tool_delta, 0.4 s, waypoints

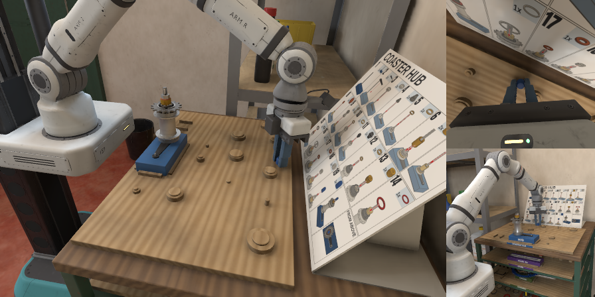R 148 353 535, 0 100 0, 32 0 -95, 16. Camera 1241, 2 52 85, 100 -4 0

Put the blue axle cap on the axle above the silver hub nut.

R412450401500500500494
